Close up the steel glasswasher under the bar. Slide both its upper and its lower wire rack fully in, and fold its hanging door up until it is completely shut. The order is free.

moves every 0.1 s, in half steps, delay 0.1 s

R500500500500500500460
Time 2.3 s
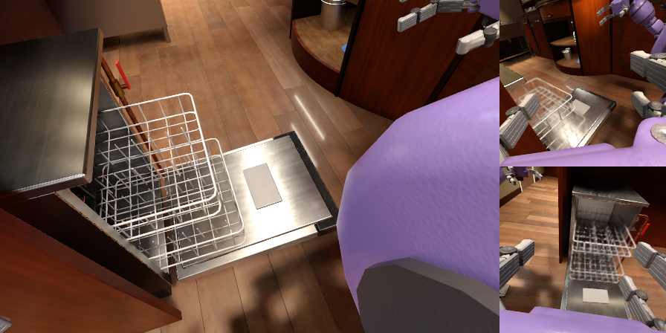C553 R566554354409532475476506597128e655593319 L457565247549514586587494451128e485568135

R493506500500500500460
R482516497501502497460
R463536495501502494500
R444556494503504493460
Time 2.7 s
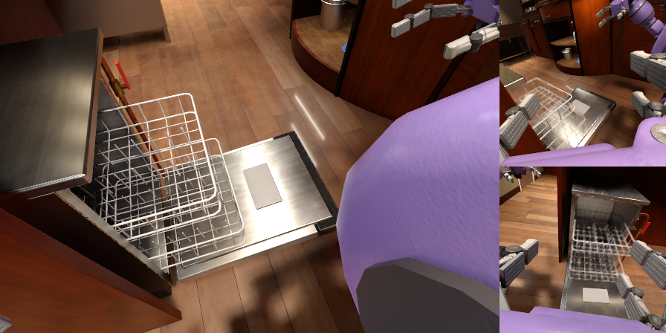C553 R564556354409533476477506597113e655594319 L457565247549514586587494451128e485568135

R431570492503506491460
R425574491503506491460
R424576492503506491460
R422576493503506491460
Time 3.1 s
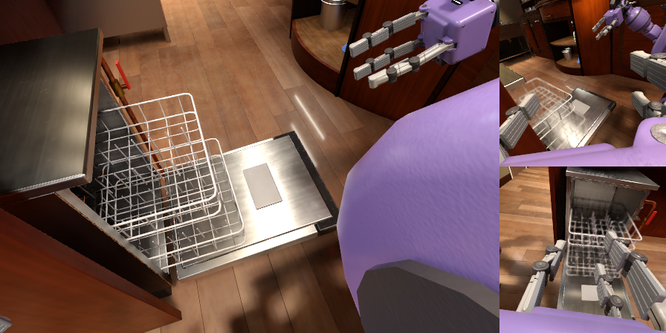C553 R548572352411540480480506598043e652598318 L457565247549514586587494451128e485568135

R421576492503506491466e466528506
R421576492505506490500
R422578490505506490500
R422576490503506491500
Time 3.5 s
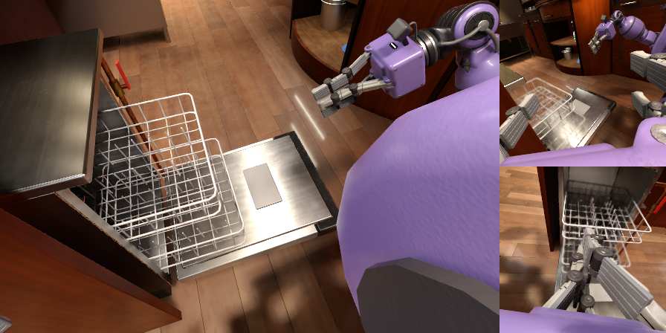C553 R531588350413547484484504599000e645604320 L457565247549514586587494451128e485568135

R422576493503508491500
R422576493505508490500
R422578490505506490500
R421576492503506491500
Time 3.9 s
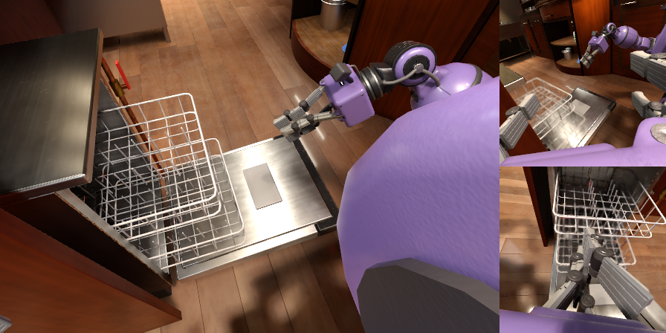C553 R516603349416553489489503599000e635609322 L457565247549514586587494451128e485568135

R419574493505508490500e432532501
R418572491506508487500e426530500
R412560485503506491500
R403542479502504496500
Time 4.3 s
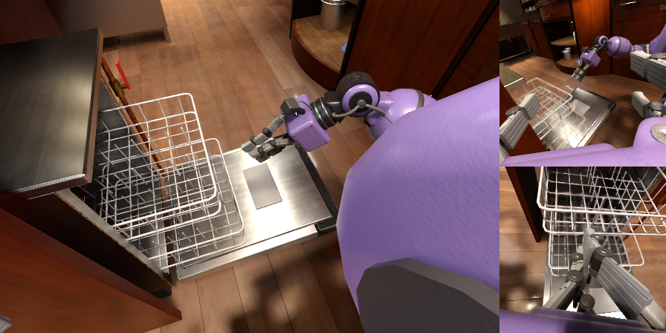C553 R495621346421561494493501600000e620615323 L457565247549514586587494451128e485568135

R407524477
R418510477
R425502477
R425500477
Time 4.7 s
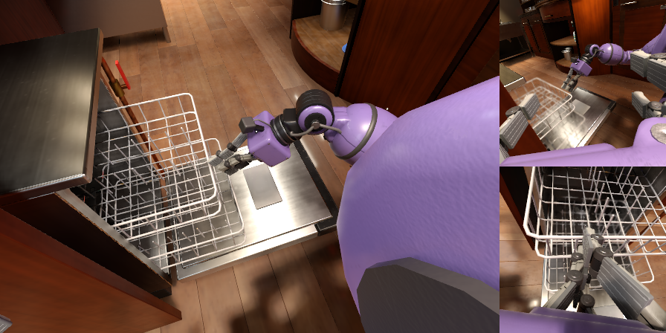C553 R476626341421561495494500600000e602618323 L457565247549514586587494451128e485568135

R418500477
R412500474
R408498471
R405498471
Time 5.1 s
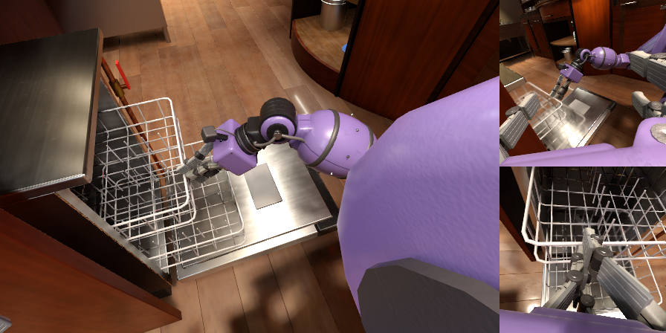C553 R460626337421562496494500600000e586617323 L457565247549514586587494451128e485568135

R405500471
R407500470
R407500470
R407498470
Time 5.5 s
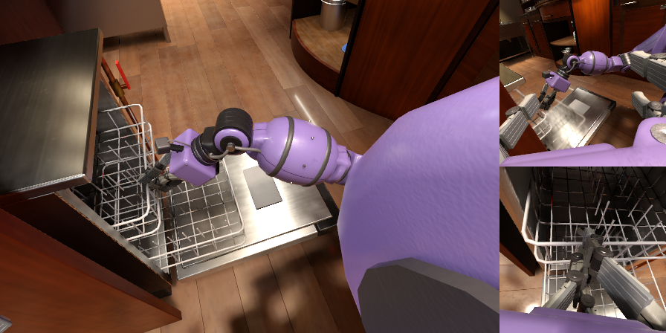C553 R440626330421562495494500600000e567613320 L457565247549514586587494451128e485568135

R417498475
R433500481
R453500485
R467500490
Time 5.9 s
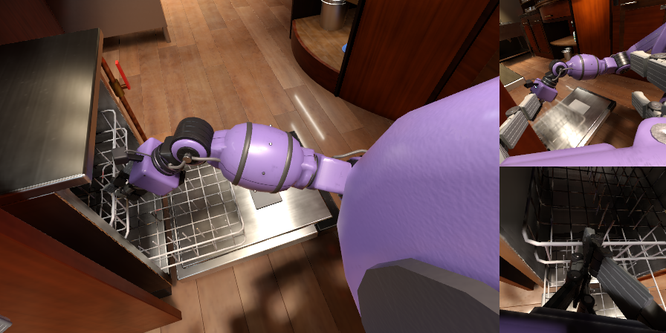C553 R421626324421562495494500600000e551607315 L457565247549514586587494451128e485568135

R480500494
R482500495
R486500497
hold
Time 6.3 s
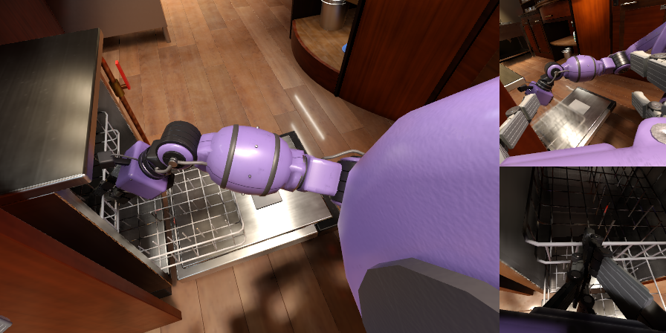C553 R416626323421562496494500600000e546604313 L457565247549514586587494451128e485568135

hold
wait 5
R507498503
R527498509
R558502520e552532514
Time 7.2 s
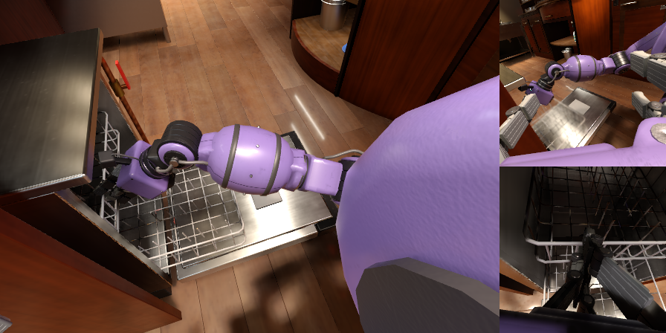C553 R417625323421562496494500600000e547605313 L456565247549514586587494451128e485568135

R584506527e574542519
R598518530500502500500
R599528529
R598540527499504498500
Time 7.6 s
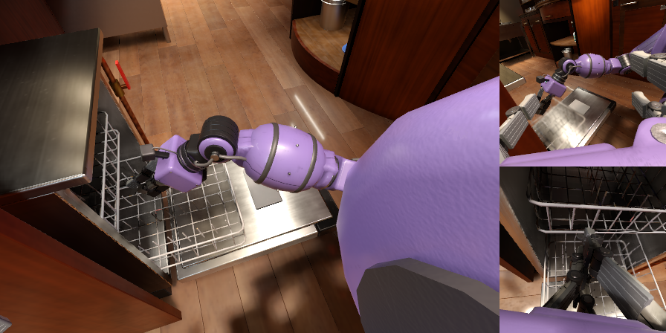C553 R433627328421561497496499600000e561613317 L457565247549514586587494451128e485568135

R597548525499506498500
R594552525500506500500
R594554525498506501500
R594554525497506499500
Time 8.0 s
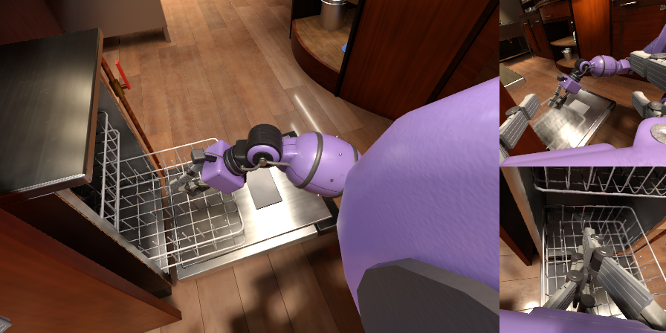C553 R456638334421561501500499600000e582621317 L457565247549514586587494451128e485568135

R594554525499506498500
R592554524500506500500
R592554524500506500500
R592552524500506500500
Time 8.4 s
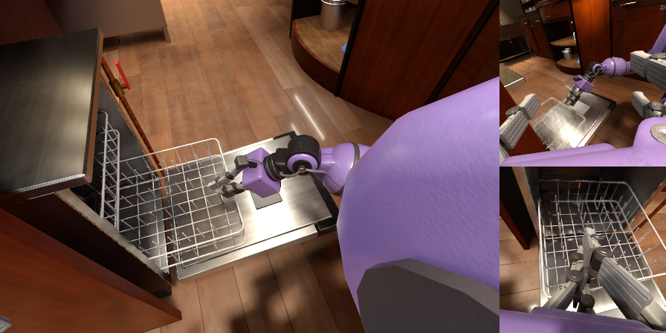C553 R477650339421561504505500600000e603627313 L457565247549514586587494451128e485568135

R592556524500506500500
R583564522500504500500
R571576518500504500500
R546586513
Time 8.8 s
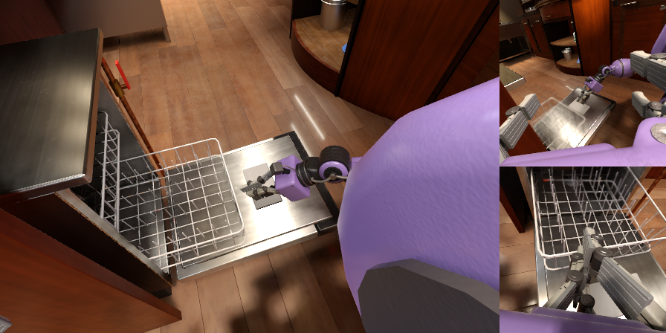C553 R496663344421561507509500600000e621628308 L457565247549514586587494451128e485568135

R519588504
R483570492
R454546484
R439522482
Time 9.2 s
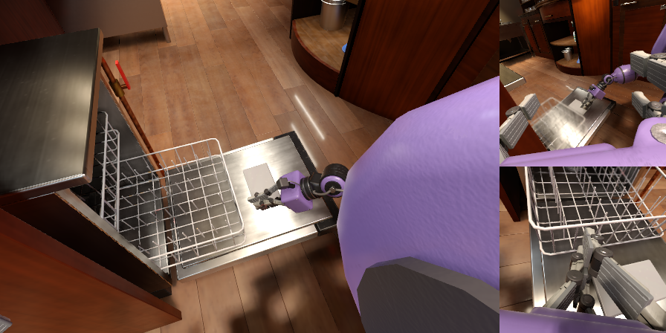C553 R497680344421561508510500600000e623630303 L457565247549514586587494451128e485568135

R435506480
R428500477
R422498474
R412498471
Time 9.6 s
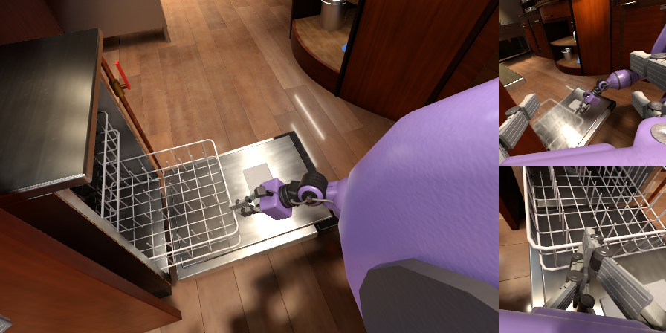C553 R484681340421561508510500600000e610634302 L457565247549514586587494451128e485568135

R408498471
R407500470
R408500471
R407498470
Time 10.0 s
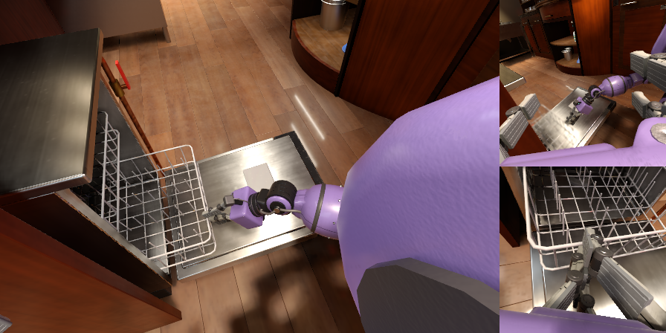C553 R462682333421561508510500600000e591635299 L457565247549514586587494451128e485568135

R407498470
R407498470
R408498471
R408498471
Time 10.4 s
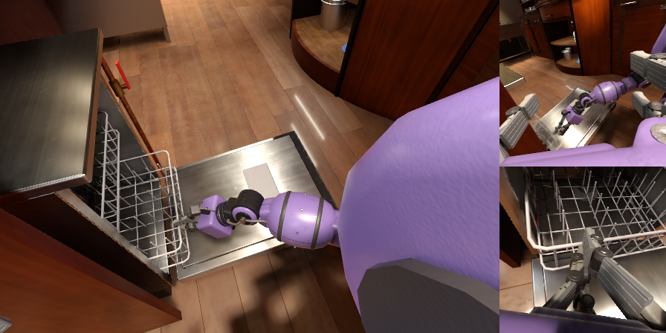C553 R444681328421561508510500600000e572632296 L457565247549514586587494451128e485568135

R409500473
R423500476
R439498480
R459500488
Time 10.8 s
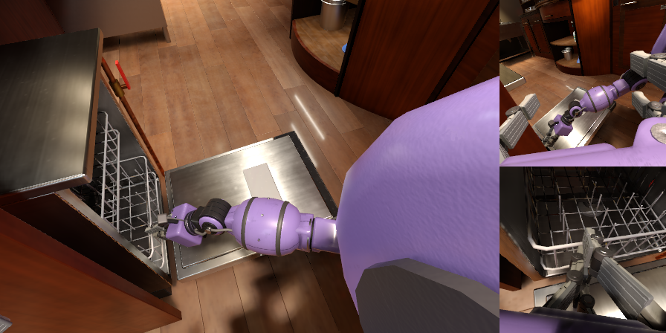C553 R423681321421561508510500600000e552623293 L457565247549514586587494451128e485568135

R471500492
R481500496
R485500495
R492500498
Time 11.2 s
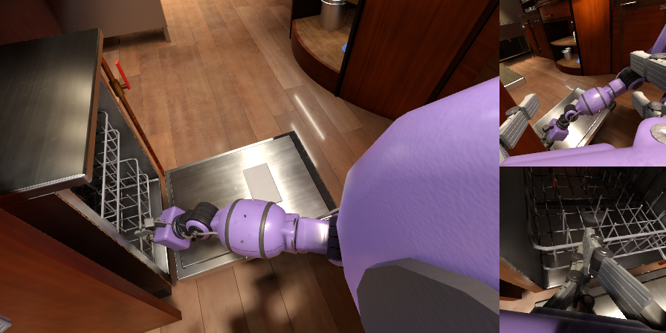C553 R417681319421561508510500600000e543617291 L457565247549514586587494451128e485568135

hold
hold
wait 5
R509500503
R527498509
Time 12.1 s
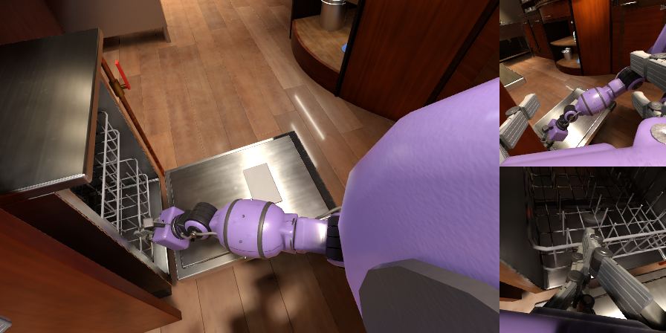C553 R417681319421561508510500599000e542617291 L457565247549514586587494451128e485568135

R560500519
R584500527
R600502530
R605500530500500500500
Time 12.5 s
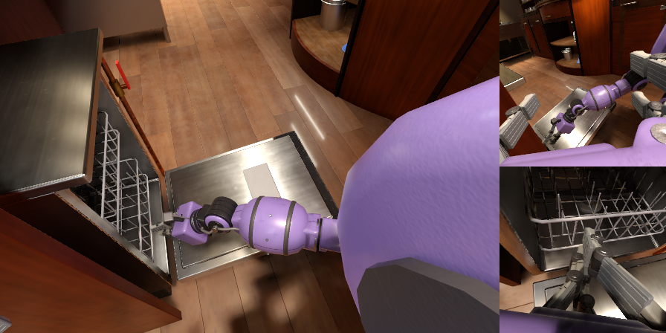C553 R431681324422561508510500599000e556626294 L457565247549514586587494451128e485568135

R608504528500502500500
R607506526498502501500
R607506526499504503500
R607506526499506503500
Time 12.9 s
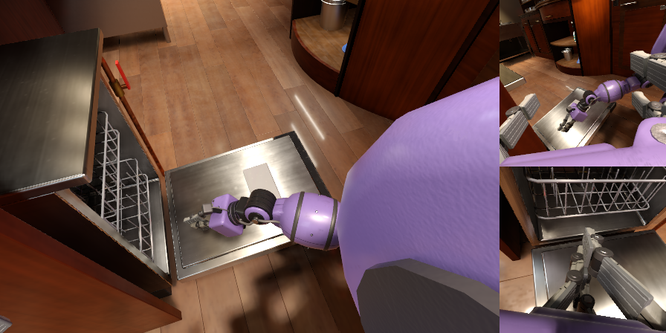C553 R454681330422561510512500599000e579635296 L457565247549514586587494451128e485568135

R608508523499506503500
R609510525499504503500
R609510525499504503500
R607508526501504502500
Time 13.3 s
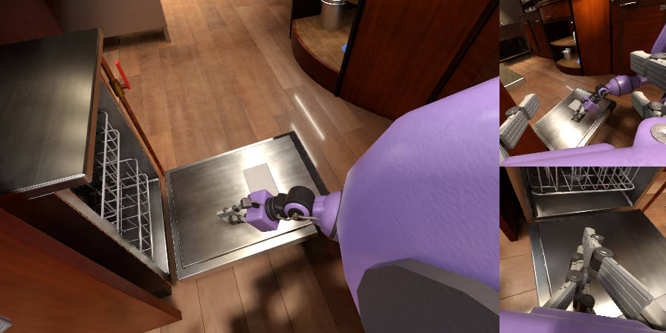C553 R478683335421560513517500599000e602638294 L457565247549514586587494451128e485568135

R608508523501504502500
R608508523499504503500
R609510525499506503500
R607508526501506502500e593464504
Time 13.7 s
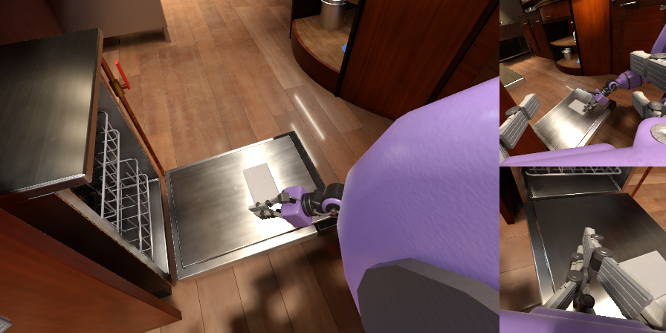C553 R499684339421559516520500598000e623635293 L457565247549514586587494451128e485568135

R606508524501504502500e590456511
R606508524499504503500e586450511
R608510523499504503500e582444514
R608508523501504502500e578436518
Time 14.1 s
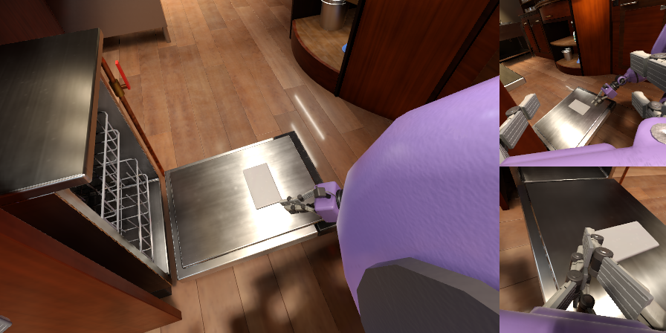C553 R525686345420557520524500597000e643626294 L457565247549514586587494451128e485568135

R605508523499504503500
R606508524499506503500e561442506
R608508528500506500500e550476463
R605510523501506502500e539504432
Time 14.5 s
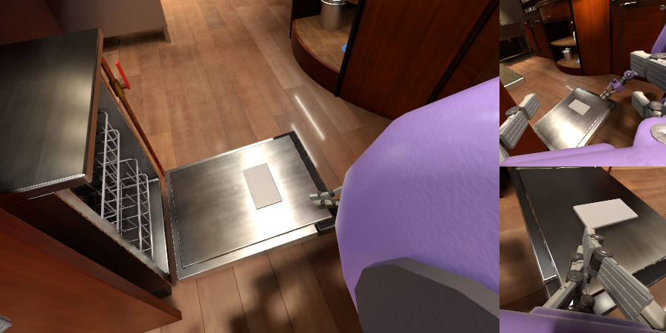C553 R549688351421556523528500596000e659612297 L457565247549514586587494451128e485568135

R602516522500506504500
R600530522500506504500
R587552520
R570576517500502500500
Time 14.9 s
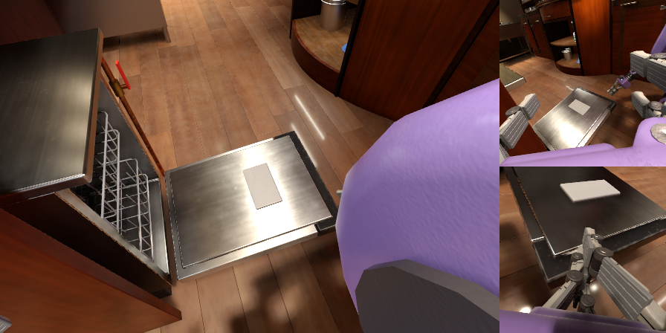C553 R572693356420554527532500595000e664615282 L457565247549514586587494451128e485568135

R545596511
R525606505
R511610502
R506608501
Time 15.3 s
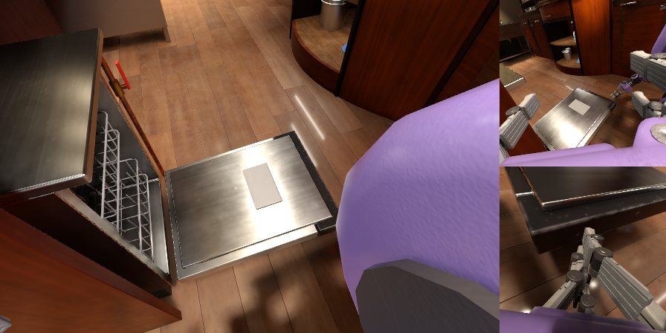C553 R581714358420554527532500595000e653627278 L457565247549514586587494451128e485568135

R492594498
R477576494
R460550485
R449526483
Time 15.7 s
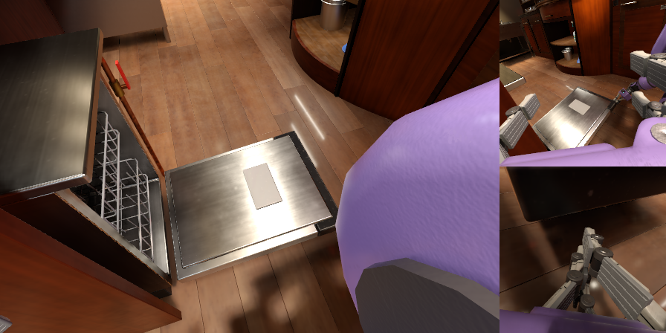C553 R578732357420554527532500595000e634635284 L457565247549514586587494451128e485568135

R451510486
R462504489
R483502492
hold
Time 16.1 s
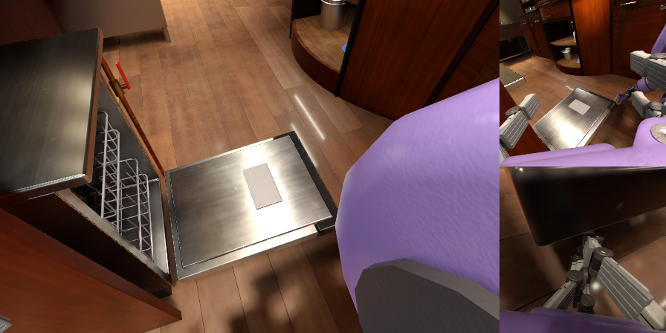C553 R568734354421554527532500595000e629638282 L457565247549514586587494451128e485568135

R500500500
hold
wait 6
R500486500
R501470502500498500500
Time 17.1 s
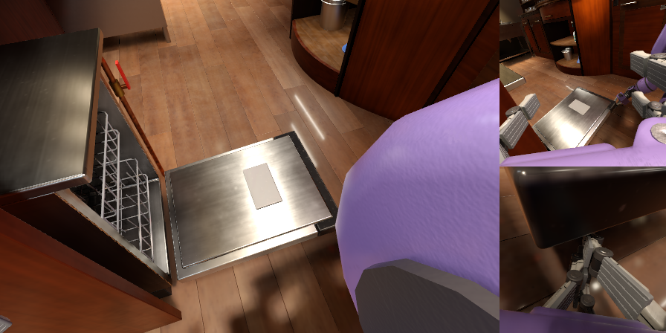C553 R568735354421555527532500595000e629638282 L457565247549514586587494451128e485568135

R501448502500494500500
R498430501500492500500
R494412502500488500500
R491402501500486500500
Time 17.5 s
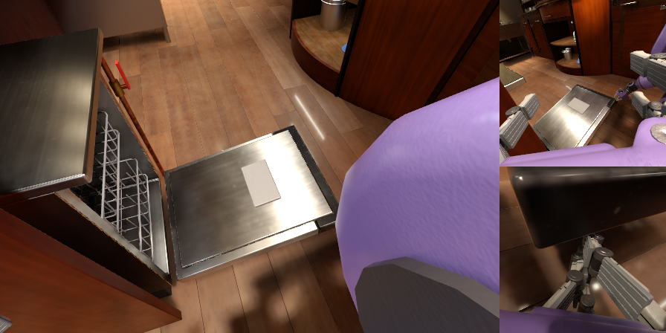C553 R568724354420555524529500596000e640634280 L457565247549514586587494451128e485568135

R488398500500484500500
R484396498498484501500
R479396497498484501500
R475396497500484500500
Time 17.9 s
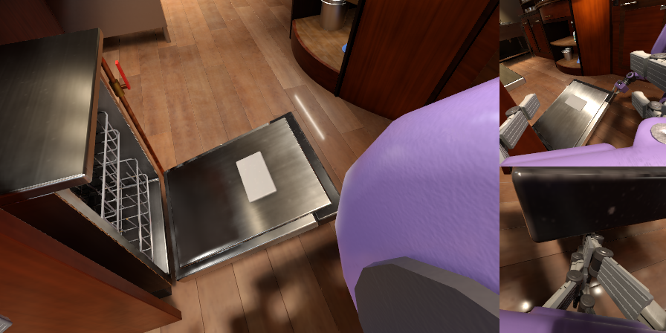C553 R565700353418556515518500598000e655623284 L457565247549514586587494451128e485568135

R470396498500484500500
R467398497500486500500
R463400498500486500500
R459400495498484501500
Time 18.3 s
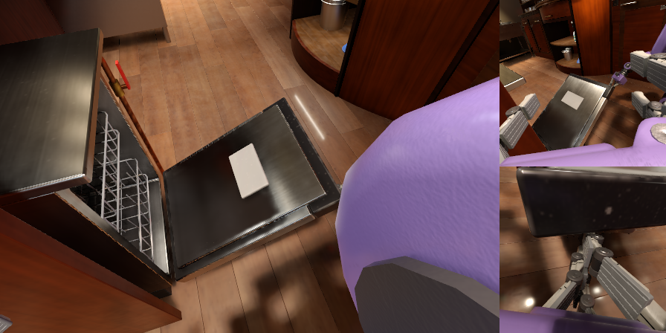C553 R559679352418557506507500600000e663610293 L457565247549514586587494451128e485568135

R453400494498484501500
R451400494500484500500
R446402494501484502500
R444406494501484502500
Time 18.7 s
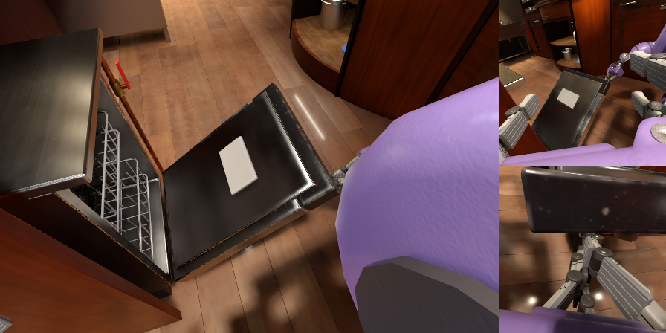C553 R549659350419558496495500600000e665600303 L457565247549514586587494451128e485568135

R440408491500486500500
R436408489498486501500
R432410487499484503500
R429414489499484503500
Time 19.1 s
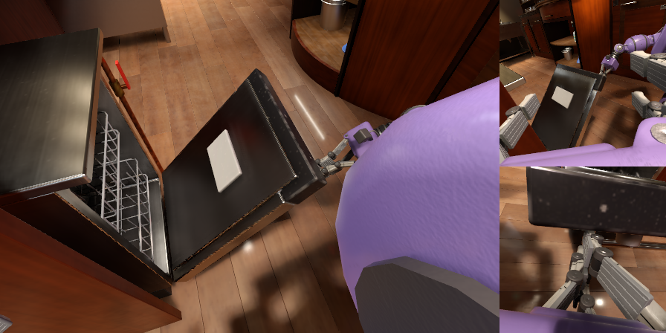C553 R538643347421560488485500599000e660594314 L457565247549514586587494451128e485568135

R424416485499486503500
R421420484500490504500
R419424481500494504500
R415426479
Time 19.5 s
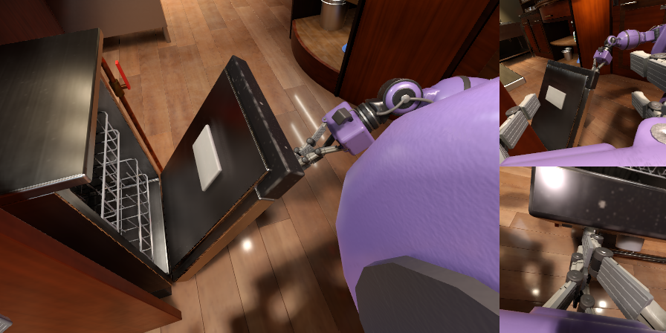C553 R521625343423560480475500597000e649593324 L457565247549514586587494451128e485568135

R413430475
R410434475
R410438475
R407440474
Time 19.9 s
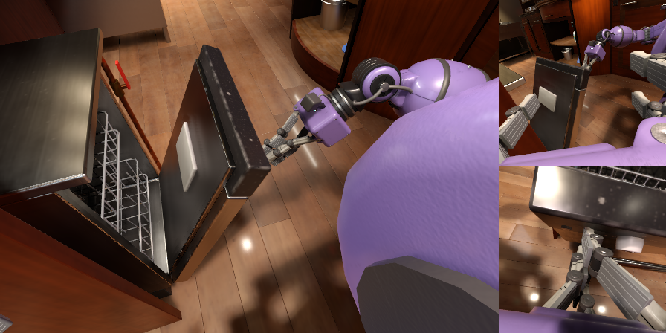C553 R504612338423560479474500597000e634592334 L457565247549514586587494451128e485568135

R404446474
R402448473
R401454471e401488523
R400458470
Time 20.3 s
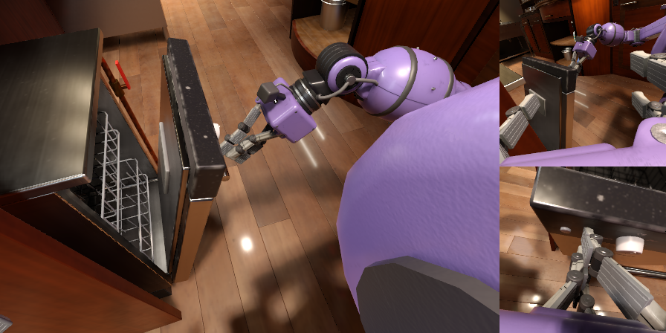C553 R487603333423560479474500597000e615591341 L457565247549514586587494451128e485568135

R398462471
R398466471
R400470470
R405476471
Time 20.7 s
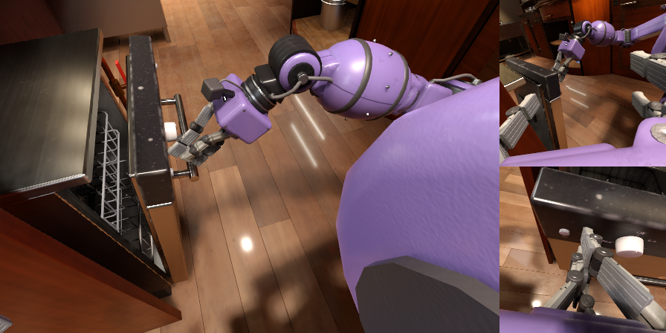C553 R466596327423560479474500597000e593588343 L457565247549514586587494451128e485568135

R423482476
R441488483
R456492488
R463494491
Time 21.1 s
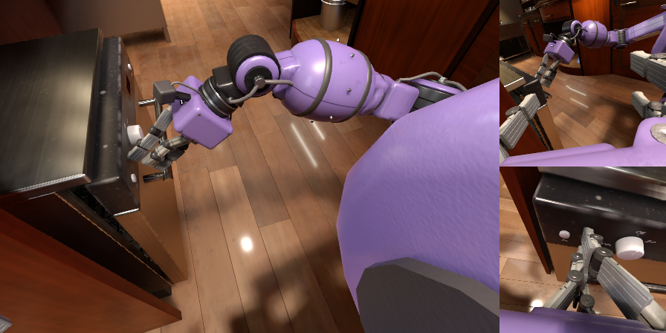C553 R450592322422559479474500597000e577585342 L457565247549514586587494451128e485568135

R471498492
R477498494
R486498497
R496500498
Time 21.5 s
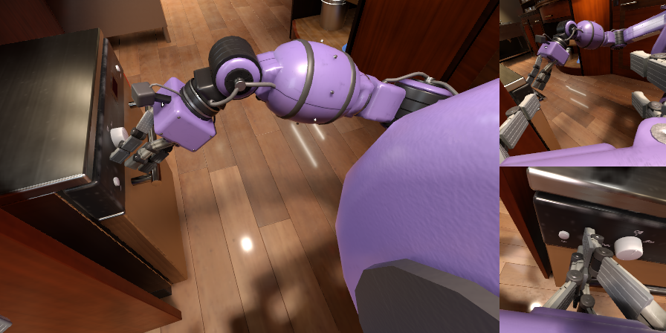C553 R443591320422559479474500597000e570584340 L457565247549514586587494451128e485568135

hold
hold
hold
R508500502500500500540
R520500506500500500540
